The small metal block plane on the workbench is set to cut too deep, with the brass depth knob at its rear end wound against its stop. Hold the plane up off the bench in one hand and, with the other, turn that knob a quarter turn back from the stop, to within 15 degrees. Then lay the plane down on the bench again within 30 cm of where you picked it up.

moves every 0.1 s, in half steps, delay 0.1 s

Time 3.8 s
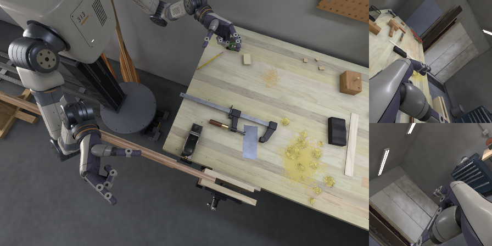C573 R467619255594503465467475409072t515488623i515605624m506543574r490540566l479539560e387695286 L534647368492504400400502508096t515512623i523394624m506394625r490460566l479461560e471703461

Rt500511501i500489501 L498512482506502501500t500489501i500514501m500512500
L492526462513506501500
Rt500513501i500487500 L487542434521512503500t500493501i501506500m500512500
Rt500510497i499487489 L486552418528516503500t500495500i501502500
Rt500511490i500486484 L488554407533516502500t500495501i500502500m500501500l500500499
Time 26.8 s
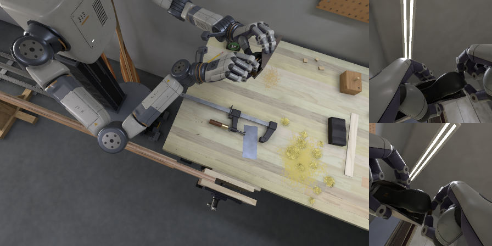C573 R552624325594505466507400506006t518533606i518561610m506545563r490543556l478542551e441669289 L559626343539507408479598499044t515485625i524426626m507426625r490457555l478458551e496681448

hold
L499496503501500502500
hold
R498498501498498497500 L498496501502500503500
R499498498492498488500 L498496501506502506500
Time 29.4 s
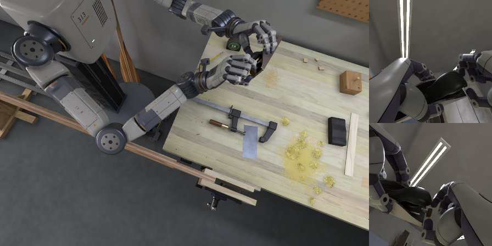C573 R551623325595489469494402516014t517527606i517567608m506543574r490540566l478539559e440670289 L559626343537514408473596504044t516485625i524426626m507426625r490457555l478458551e497680450

R476492475
R465488456
R454484442501502502500 L496498498
R444480427506508508500e443484447 L491506494502502503500
R436474420512514514500e440476446 L487516487504506507500
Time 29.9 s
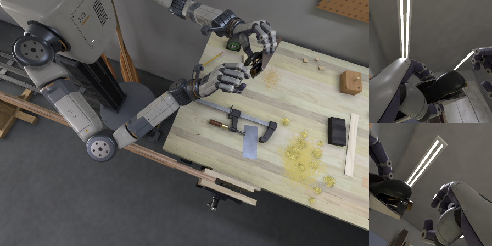C573 R543621313594492467496401515014t517527606i517567608m506543574r490540566l478539559e430668280 L559626342537514408473596504044t516485625i524426626m507426625r490457555l478458551e497680450

R438474421518518519500e446472452 L477528480509510513500
R442476428523518523500e454470461 L469538475511514517500
R445480436525518527500e460468466 L459548467517516522500
R444480439528516527500e462464468 L455552462521518524500
R447484442530512526500e463462470 L450550459524516525500
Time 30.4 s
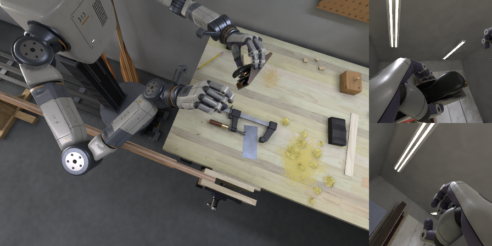C573 R528616295587518455517402495014t517527606i517567608m506543574r490540566l478539559e418660270 L550638335522531407459589520044t516485625i524426626m507426625r490457555l478458551e498678452

R448486444530510526500e464458471 L450550459525516527500
R449486445531508528500 L449546457525514527500
R448486448529506529500 L452546457527510525500
R447486446529504529500 L451546456528508527500
R447488446529502529500 L451546456530506526500
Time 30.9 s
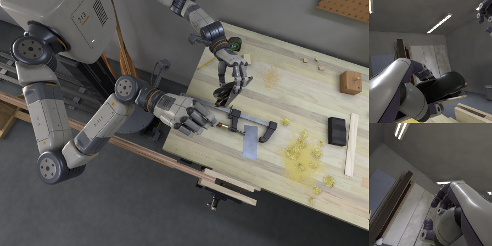C573 R515614281577549458538413469014t517527606i517567608m506543574r490540566l478539559e408650263 L538652324503554416444570543044t516485625i524426626m507426625r490457555l478458551e499677447

R449488445531500528500 L453546455530502526500
R449490445531500528500e450458483 L452546453528498524500t505458486
R448488444529500529500e452456486 L453548452528496524500
R446486445529498529500 L454548454528492524500
R451488449525496527500 L457550454528488524500
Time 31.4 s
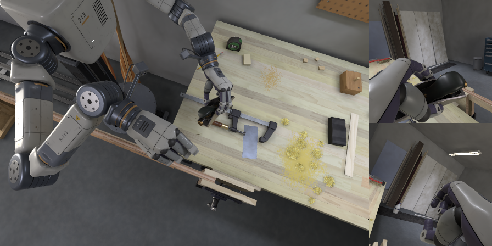C573 R501612267561574474557435449014t517527606i517567608m506543574r490540566l478539559e396640259 L525666313490572432430543557044t515484625i524426626m507426625r490457555l478458551e497677433

R457490454522496522500 L460552455527486525500
R467492465517498518500 L463556455524482525500
R476492475511498512500 L464560457524480525500e478498438
R487498487506498508500 L466564460521478524500i498518495m499516495e486486447
R494498494 L472568461518476524500e496474455
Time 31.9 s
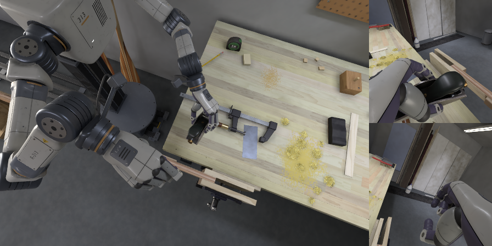C573 R493611259551585486566451443014t517527606i517567608m506543574r490540566l478539559e392636259 L516682302482582446415514551044t515484624i524425626m507425626r490457555l478458551e492676418

L475578463517474522500e500468461
L479586468515476522500e502466463
L484580477509484513500e503472476
L491570487503492505500e505480489
L494554494e507486496
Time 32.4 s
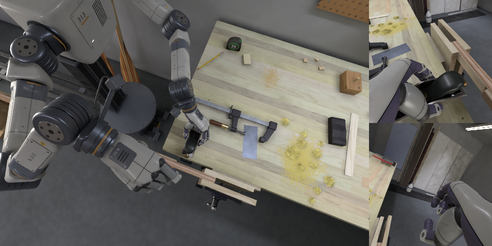C573 R493611259550585486566451443014t517527606i517567608m506543574r490540566l478539559e392636259 L511705294478585452407497536044t516484624i523425626m506425626r490457555l478458551e492670410

L497540499e507488500
L500526500e506488498
L500518500e506490498
L500508500e506488498
L498504501e506490501
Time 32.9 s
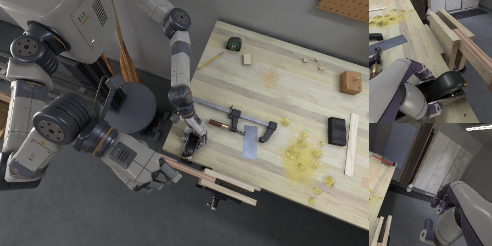C573 R493611259550585486566451443014t517527606i517567608m506543574r490540566l478539559e392636259 L511711294479585451407497536044t516484624i523425626m506425626r490457555l478458551e493667410

Le503492501
hold
L501502502
hold
hold
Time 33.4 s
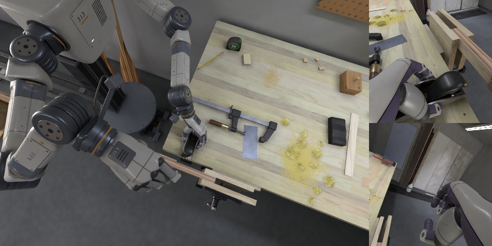C573 R493611259551585486566451443014t517527606i517567608m506543574r490540566l478539559e392636259 L510711294479585451407498536044t516484624i524425625m507425626r490457555l478458551e494666410

hold
hold
R504500499
hold
hold
R502502499
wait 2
L500498500500500500500
hold
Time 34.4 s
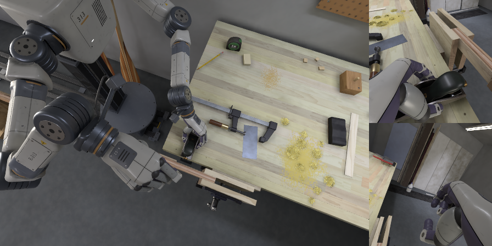C573 R494611259551585486566451443014t517527606i517567608m506543574r490540566l478539559e392636259 L510711294479585451407498536044t516484624i524425625m507425626r490457555l478458551e494666410

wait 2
L502500499t503475494i499511498m499510497
Lt500496500i500502500m500502500
Lt500502500i500498500m500498500
L500500500t500503500i500496500m500496500
R500500500 Lt500507499i500492500m500492500r500501501l500501501
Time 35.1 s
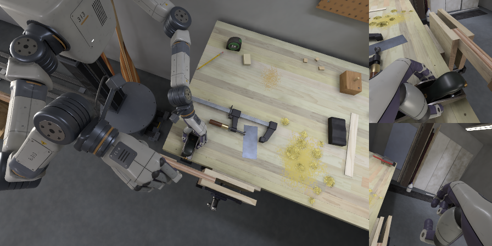C573 R494611259551585486566451443014t517527606i517567608m506543574r490540566l478539559e392636259 L511711294479585451407498536049t515487625i524423626m506423626r490457555l478458551e494666410

Lt500508500i500491500m500491500r500501502l501503503
Lt500505500i500495500m500495500r500501505l501503504
Lt500501500r500501504l500502505
L501498502t500504500i500494500m500494500r500501507
L503490508t500504500l500500502e510488508
